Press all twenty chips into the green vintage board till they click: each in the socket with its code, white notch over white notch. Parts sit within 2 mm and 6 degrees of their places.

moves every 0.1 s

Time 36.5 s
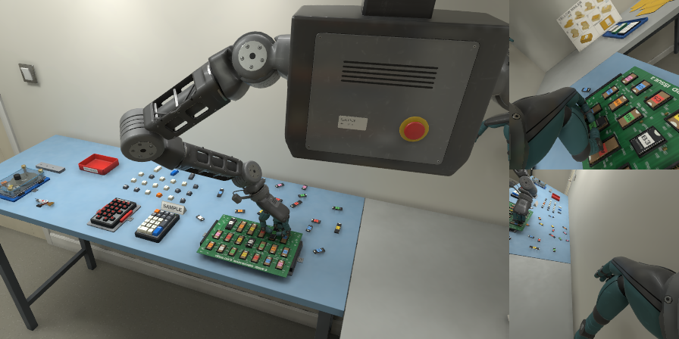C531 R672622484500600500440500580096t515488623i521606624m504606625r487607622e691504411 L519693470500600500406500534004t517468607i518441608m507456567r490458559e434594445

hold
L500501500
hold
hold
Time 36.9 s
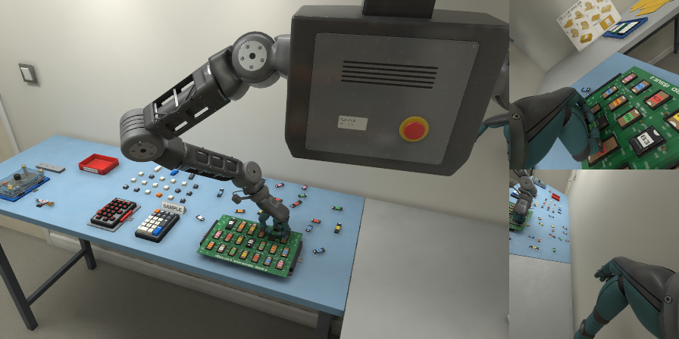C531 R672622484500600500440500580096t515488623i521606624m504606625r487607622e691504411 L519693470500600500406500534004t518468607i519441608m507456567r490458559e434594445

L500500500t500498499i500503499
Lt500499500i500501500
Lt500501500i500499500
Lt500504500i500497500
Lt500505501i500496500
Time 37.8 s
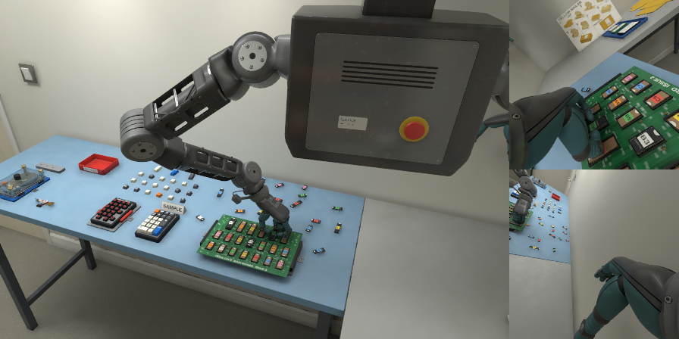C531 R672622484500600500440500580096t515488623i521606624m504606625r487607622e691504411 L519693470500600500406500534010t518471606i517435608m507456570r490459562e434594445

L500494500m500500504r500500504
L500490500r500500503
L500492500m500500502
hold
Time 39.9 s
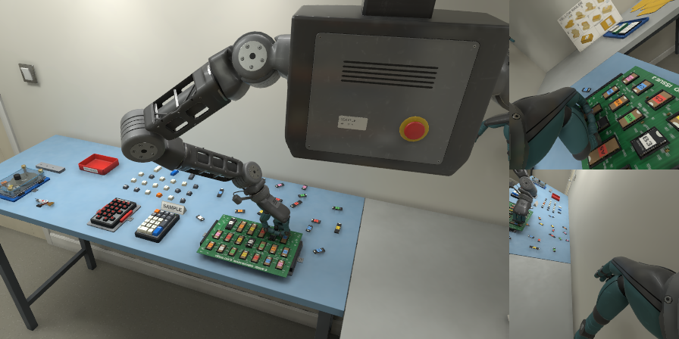C531 R672622484500600500440500580096t515488623i521606624m504606625r487607622e691504411 L519693470501600499406501534000t518460602i520448603m507457569r490459562e434594445

L496497500t501499502i500501502m499500500r499500500
L495487501t500507505i498492504m500500502r500500503
L492483509t500511503i498486503m500500505r500500505
L488484518500499500500t499511503i498486502m500500505
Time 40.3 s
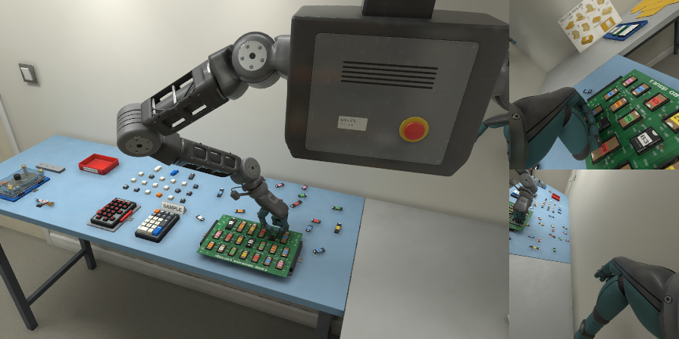C531 R672622484500600500440500580096t515488623i521606624m504606625r487607622e691504411 L517689471500600500406500534001t518465606i518442607m507457571r490460563e432590446

L478491532500497500500t499507502i499492501m500500502r500500503
L468497543500496500500t500503500m500500501
L464500549500497500500t500501499e498494510
L464500549500497500500
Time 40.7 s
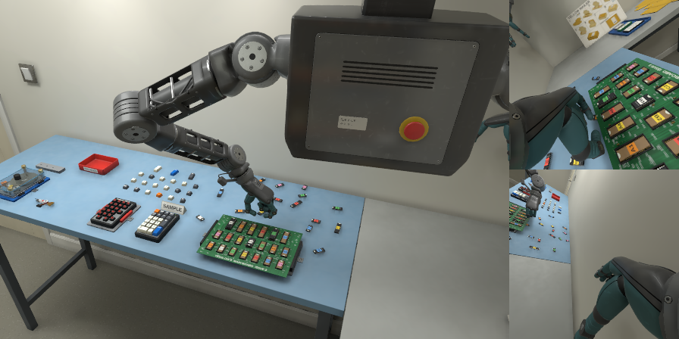C531 R672622485500600500440500580096t515488623i521606624m504606625r487607622e691504411 L505687488500600500405500530012t517472607i517434608m507457574r490460566e430585451

L464500548500496500500
L464500549500496500500
L464500549500496500500
L465501548500496500500
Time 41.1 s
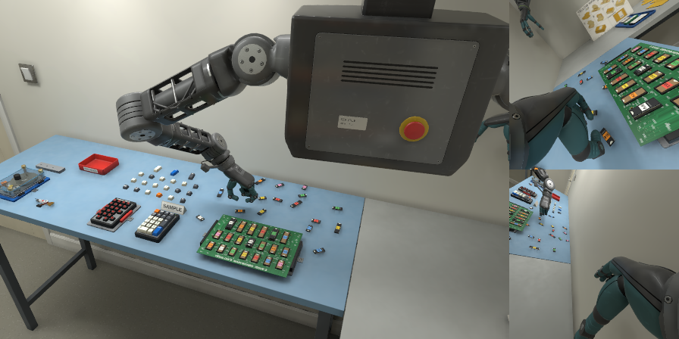C531 R672622484500600500440500580096t515488623i521606624m504606625r487607622e691504411 L490687508501600499403501525012t518472606i517434608m507457574r490460566e431587455

L464503548500496501500
L465506547500497501500
L470507540500497500500
L477507531
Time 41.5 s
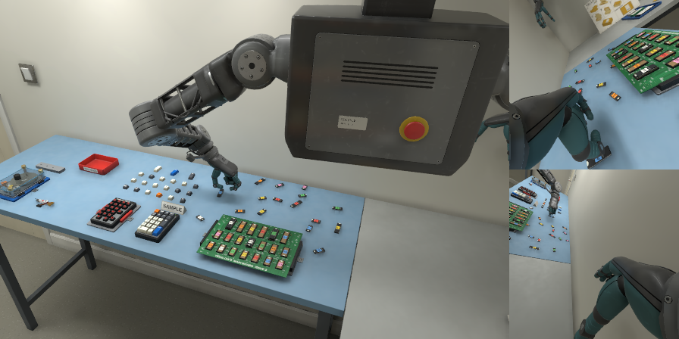C531 R672622485500600500440500580096t515488623i521606624m504606625r487607622e691504411 L475689528501600499402502520012t518472606i517434608m507457574r490460566e437595463

L485506520501499501500
L492504511501499501500
L496502504
hold
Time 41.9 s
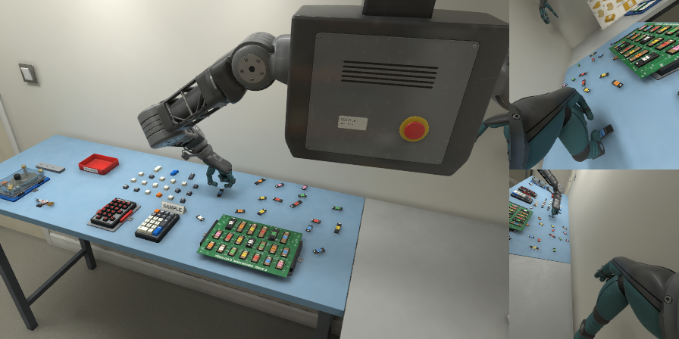C531 R672622484500600500440500580096t515488623i521606624m504606625r487607622e691504411 L471691533501600500402501518012t518472606i517434608m507457574r490460566e441597467

hold
hold
hold
hold
L500510500
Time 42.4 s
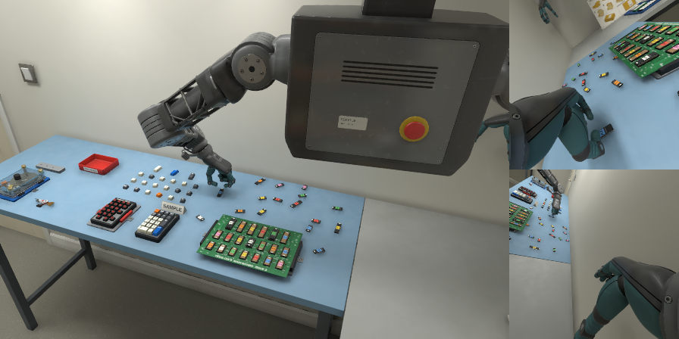C531 R672622484500600500440500580096t515488623i521606624m504606625r487607622e691504411 L471691534501600500402501518012t518472606i517434608m507457574r490460566e441597466

L500520500
L501522499
L500516500500501501500
L499511500
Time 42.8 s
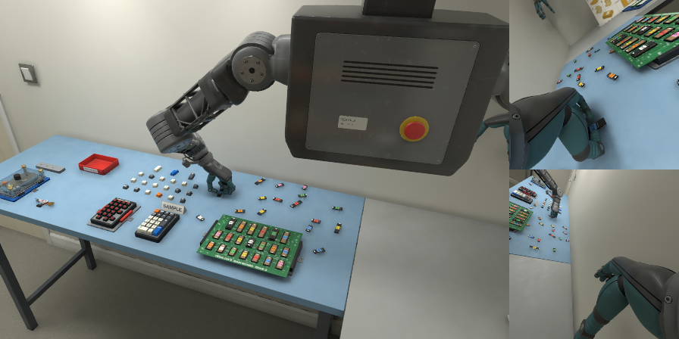C531 R672622484500600500440500580096t515488623i521606624m504606625r487607622e691504411 L471699533500600499402500519012t518472606i517434608m507457574r490460566e445602468

L500506501500500500500
L500503500
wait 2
Lt500495500i500504501
hold
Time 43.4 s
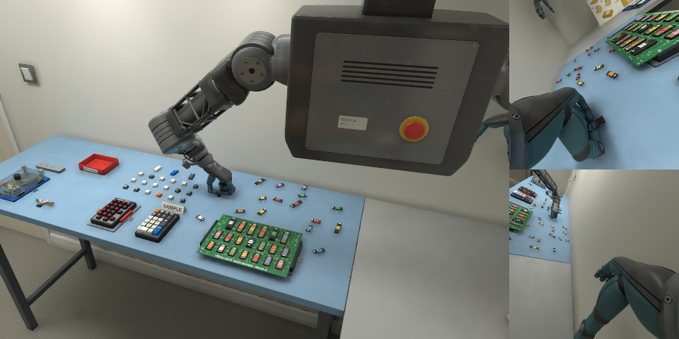C531 R672622484500600500440500580096t515488623i521606624m504606625r487607622e691504411 L471700534501600499402501519011t518472606i518435607m507457574r490460566e446602469

hold
Li501505500
Lt500499500
Lt500502500i500501500
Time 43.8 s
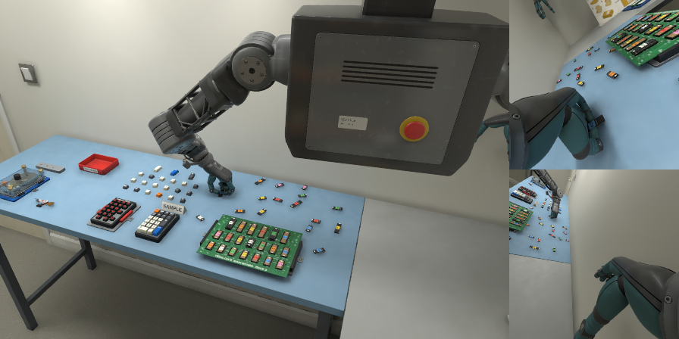C531 R672622484500600500440500580096t515488623i521606624m504606625r487607622e691504411 L471700534501600499402501519005t518467606i518439608m507457574r490460566e446602469

Lt500500499i500501499m500500499r500500498
Lm500500497r500500497
L499498499t500498499i500503499
L500491499m500500497r500500497
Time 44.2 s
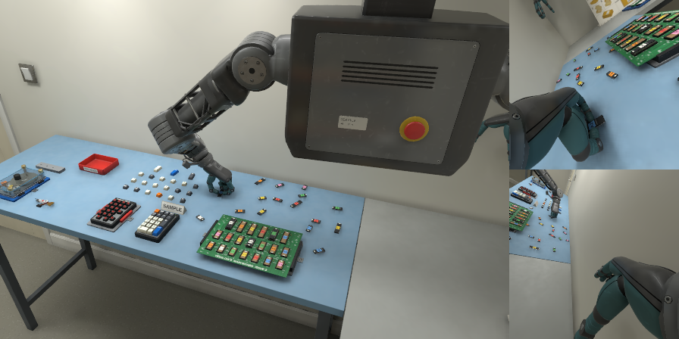C531 R672622484500600500440500580096t515488623i521606624m504606625r487607622e691504411 L471699533500600499402500519004t517468606i518440607m507457571r490460564e446602469

L503482496m500500497r500500497
L509475490500501500500t500498500i500503500m500500497
L518475478500502500500m500500497r500499498e476477483
L529480466500502500500t500497499m500499498r500499498
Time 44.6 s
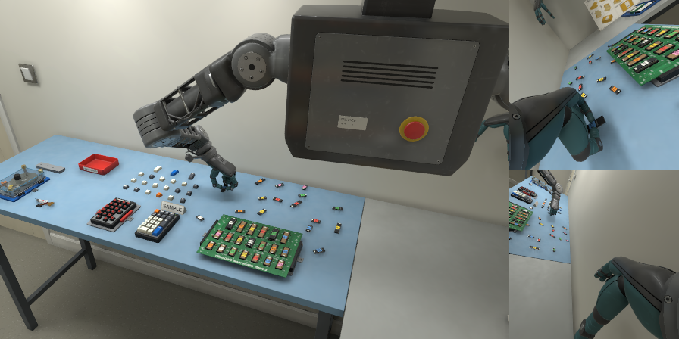C531 R672622485500600500440500580096t515488623i521606624m504606625r487607622e691504411 L476690527500600500402500521004t517467606i518440608m507457567r490459560e439596464

L536487458500503500500i501503499
L538494455500503499500
L538499456500503499500i501504498
L537500456499503499500
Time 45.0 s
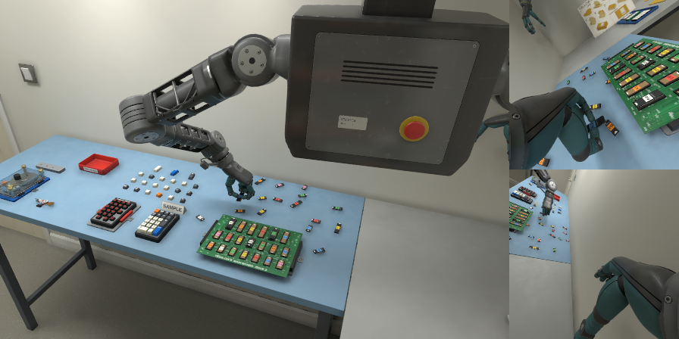C531 R672622484500600500440500580096t515488623i521606624m504606625r487607622e691504411 L492687508500600500403500525004t517467606i519440608m507456567r490459559e432589456

L537500456499503499500
L537500456500503500500
L537500456500503500500
L537500456500503499500
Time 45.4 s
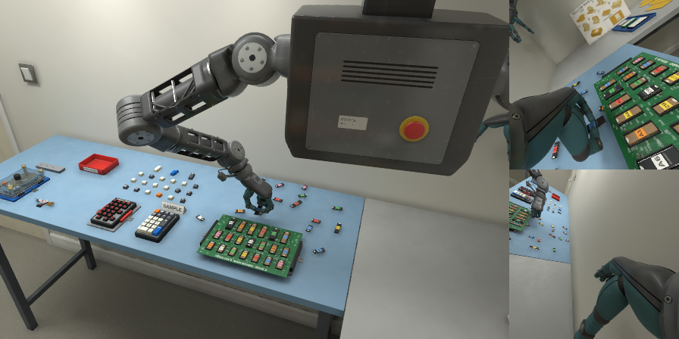C531 R672622484500600500440500580096t515488623i521606624m504606625r487607622e691504412 L508687490500600500404500529004t517467606i518440608m507456567r490459559e431588452

L537501456500503499500
L537503456500503500500
L534505461500502500500
L528506467499502499500
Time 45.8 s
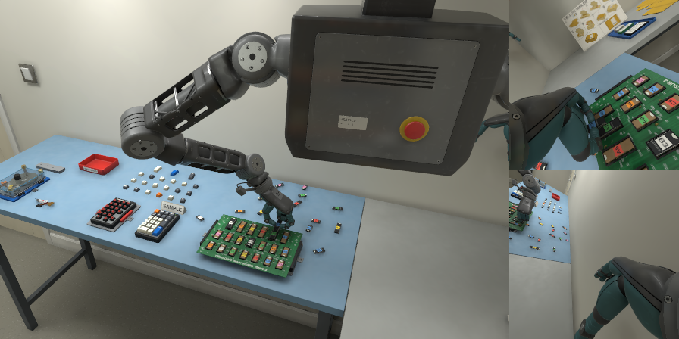C531 R672622484500600500440500580096t515488623i521606624m504606625r487607622e691504412 L523688473500600500405500532004t517467606i518440608m507456567r490459559e434593447

L520505476
L512503486500501500500
L505502493
hold
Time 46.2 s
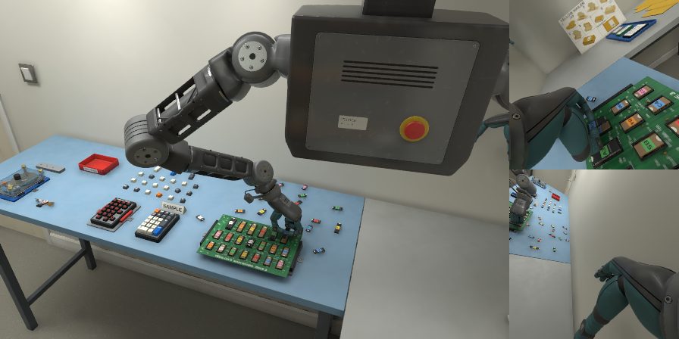C531 R672622484500600500440500580096t515488623i521606624m504606625r487607622e691504412 L528690467500600499406501533004t517467606i518440608m507456567r490459559e436597443

hold
hold
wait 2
L499504501
L499507502500499500500
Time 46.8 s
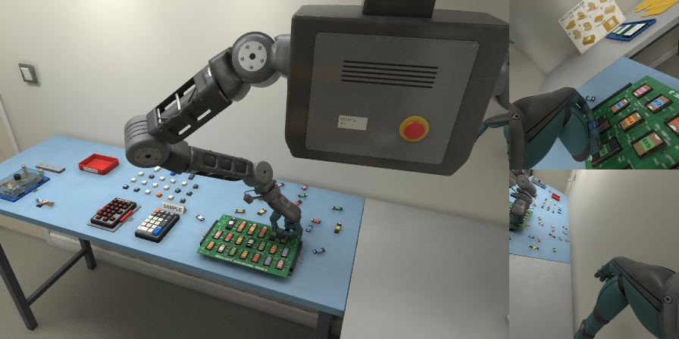C531 R672622484500600500440500580096t515488623i521606624m504606625r487607622e691504411 L527691467500600499406501533004t517467606i518440608m507456567r490459559e437597443

L499507501
L499506500
L500504500
L500503500
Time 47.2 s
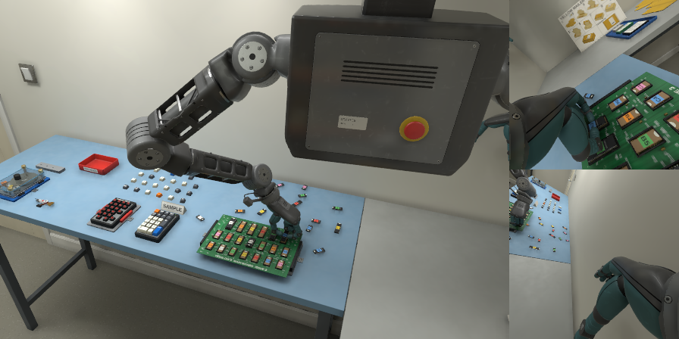C531 R672622484500600500440500580096t515488623i521606624m504606625r487607622e691504411 L527693467501600499405501533004t517467606i518440608m507456567r490459559e437598443

hold
hold
hold
L500500500t500499500i500502499
Lt500501500i500501500
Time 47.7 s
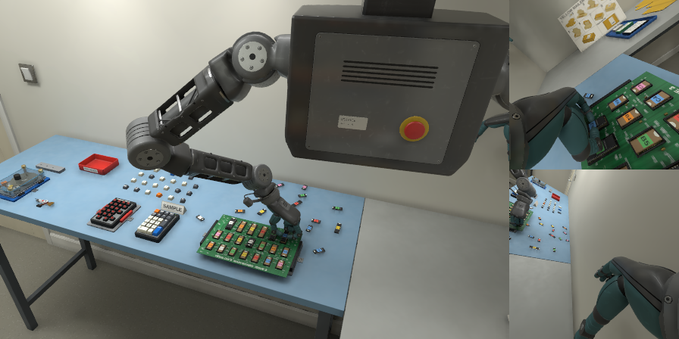C531 R672622484500600500440500580096t515488623i521606624m504606625r487607622e691504411 L527693467500600499405501533004t517467606i518440608m507456567r490459559e437598443

Lt500502500i500498500
Lt500504500i500496500
hold
hold
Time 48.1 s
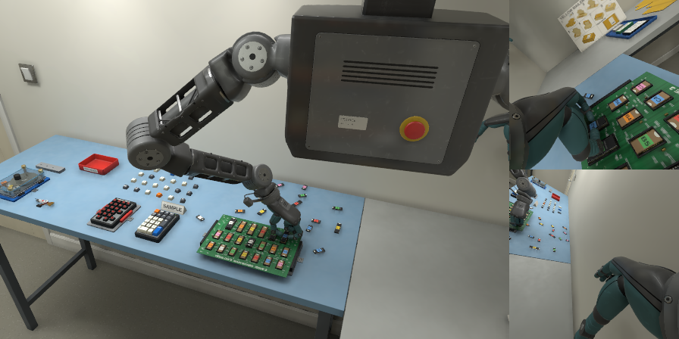C531 R672622484500600500440500580096t515488623i521606624m504606625r487607622e691504411 L527693467500600499405501533008t518470606i518437608m507456567r490459559e437598443

Lt500503501
hold
L499497500
L499492500
L500491500t499500500i500499500m500500502r500500501
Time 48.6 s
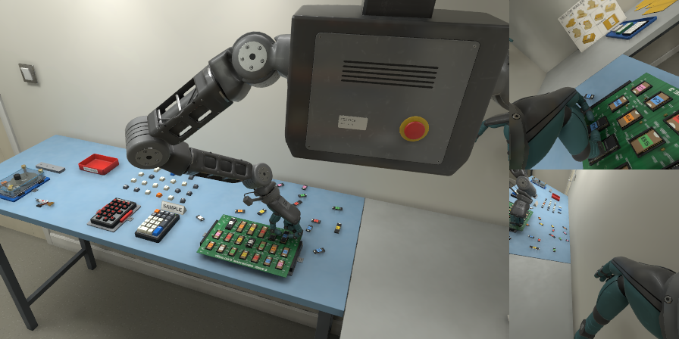C531 R672622484500600500440500580096t515488623i521606624m504606625r487607622e691504411 L527692467500600499405500533011t517472607i518436608m507456567r490459559e437597443

Lt500499500m500501504r500501504
Li499499500m500501505r500501505
Lm500500505r500501505
hold
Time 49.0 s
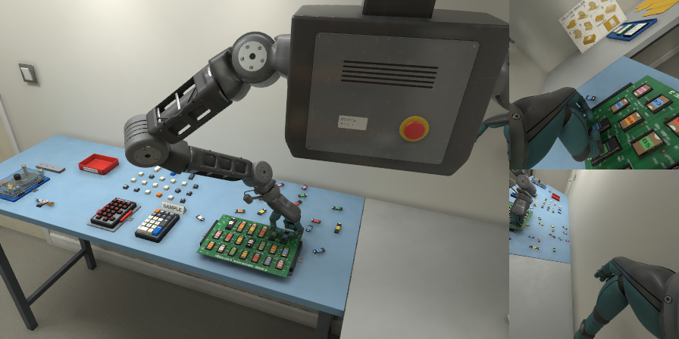C531 R672622484500600500440500580096t515488623i521606624m504606625r487607622e691504411 L527690467500600499405501533010t517471607i517435608m507457572r490460564e436597444

Lt500495500i501505500m500500502r500500502
hold
Li501505500
L500501500t500498500i500505500
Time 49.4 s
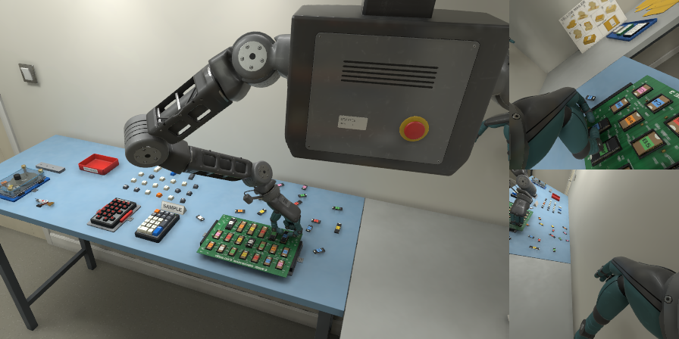C531 R672622484500600500440500580096t515488623i521606624m504606625r487607622e691504411 L527690467500600499405501533003t517467607i518440608m507457574r490460566e436597444

L500502500i500504500
L500502500t500502500i500501500
L500505500t501499498i501503498r500500499
L500509500t500497500i500501500r500501500
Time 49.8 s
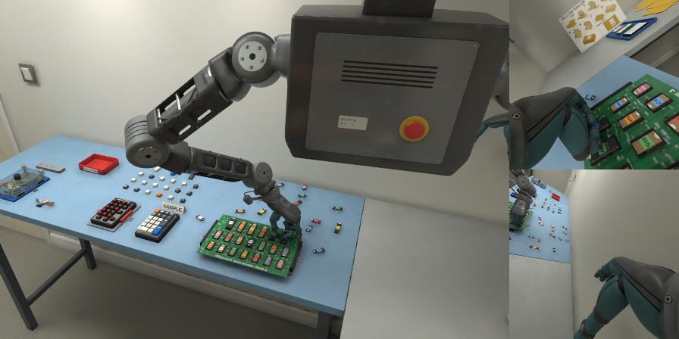C531 R672622484500600500440500580096t515488623i521606624m504606625r487607622e691504411 L527692467500600499405501533002t518467606i519443608m507457574r490460566e437598443

L500510500t500496500r500500501
L499510500t500499500i500500501r500500501
L499511500t500495497i500504499m500500498r500499498
Lt501491496i501507498m500500497r500500497
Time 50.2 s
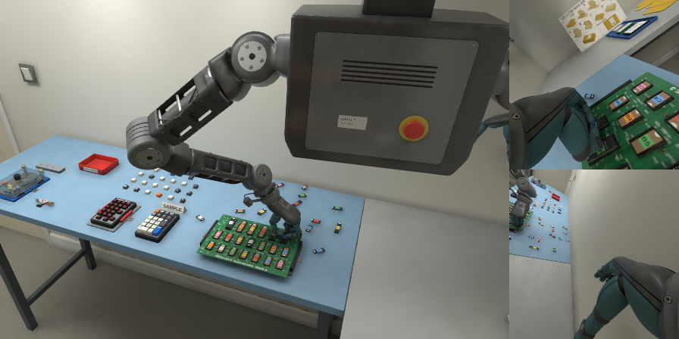C531 R672622484500600500440500580096t515488623i521606624m504606625r487607622e691504412 L527693467501600499405501532000t518466605i519444605m507457574r490460566e438598443

Lt501489495i501509498m500500497r500500497
Li501507499m500500497r500500497
Lt500490496m500500497r500500497
L500503498t500492497i500503501r500500498
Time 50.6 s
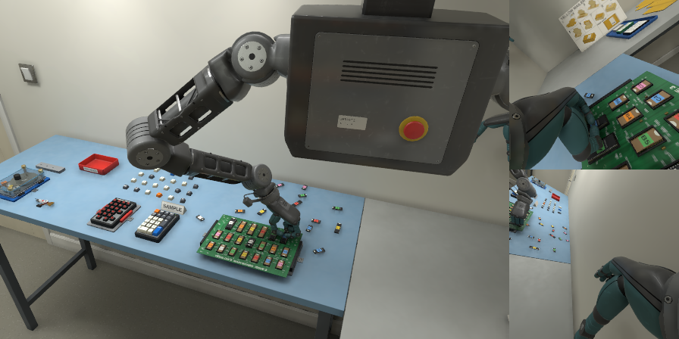C531 R672622485500600500440500580096t515488623i521606624m504606625r487607622e691504412 L527693468501600499405501532000t519465605i520447603m507457569r490460562e438598443

L500493498t499498499i499497503m500500501r500500501
L506484500t499506502i498487505r500500504
L515481504500501500500t499510502i497485503r500500505
L527487510i498489502m499500502
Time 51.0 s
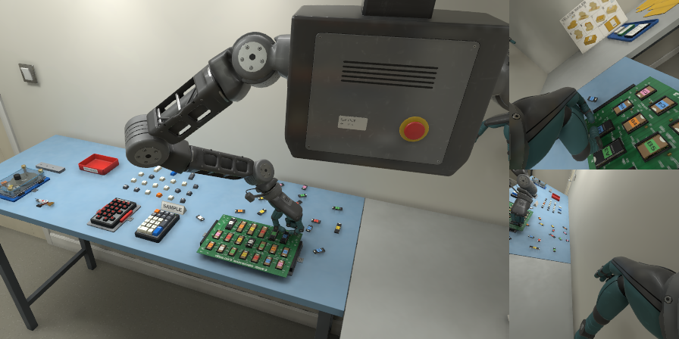C531 R672622484500600500440500580096t515488623i521606624m504606625r487607622e691504411 L531688469500600499406501533008t517470606i518436607m507457570r490460565e439600445

L541494514500502500500m499500504
L550499518500503500500t500501500
L553500520500503500500e545539509
L553502519500502500500
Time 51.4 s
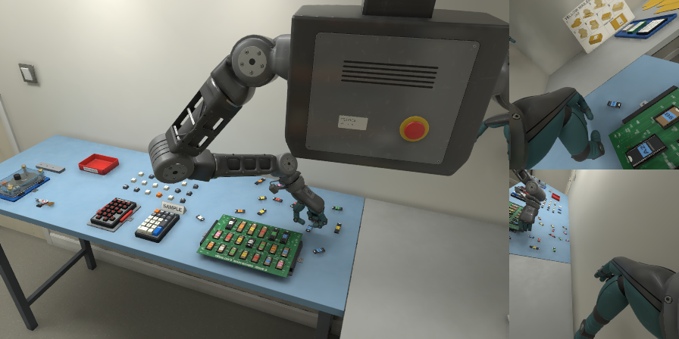C531 R672622484500600500440500580096t515488623i521606624m504606625r487607622e691504412 L548687476500600499407500536012t517472607i517433608m506457574r490460566e452612447

L553504518500502500500
L548506517500502500500
L539506515500502500500
L527506510
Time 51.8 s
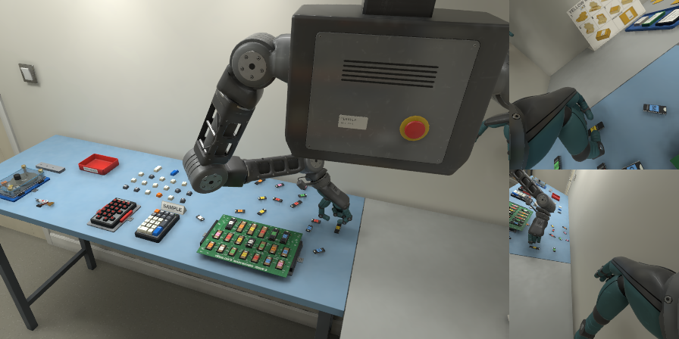C531 R672622484500600500440500580096t515488623i521606624m504606625r487607622e691504412 L569689483500600499408500539012t517472607i517433608m506457574r490460566e470623454

L516505506
L508503503
hold
hold
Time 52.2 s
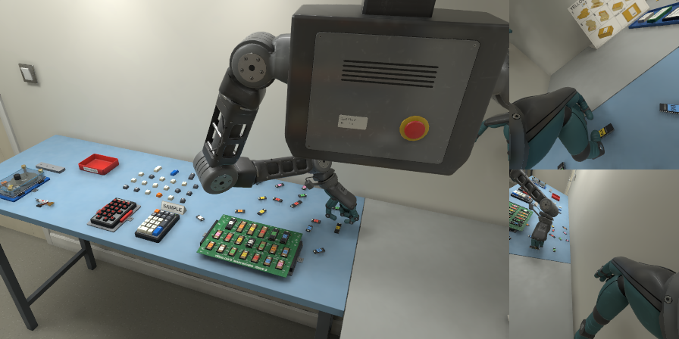C531 R672622484500600500440500580096t515488623i521606624m504606625r487607622e691504412 L573690484500600499408500540012t517472607i517433608m506457574r490460566e475624456

hold
hold
L500500500500501500500
hold
hold
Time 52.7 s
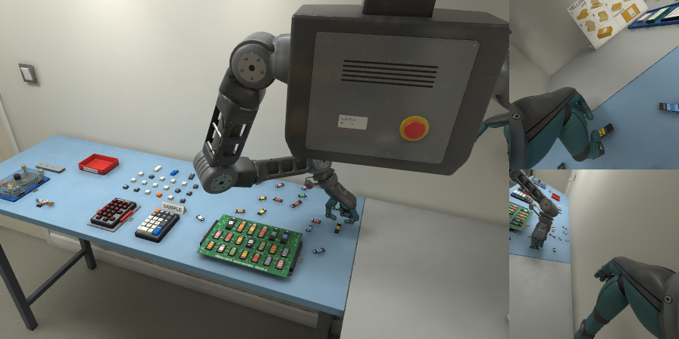C531 R672622484500600500440500580096t515488623i521606624m504606625r487607622e691504412 L573690484500600499408500540012t517472607i517433608m506457574r490460566e475624456

L500510500
L499519500500501500500
L500521499
L500516500
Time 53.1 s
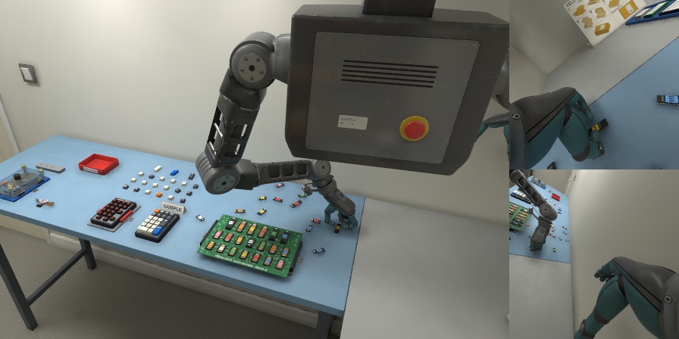C531 R672622484500600500440500580096t515488623i521606624m504606625r487607622e691504412 L573697484500600499409500541012t517472607i517433608m506457574r490460566e477625456

L500511500
L500506500
L500503500
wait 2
Lt500495500i500504501
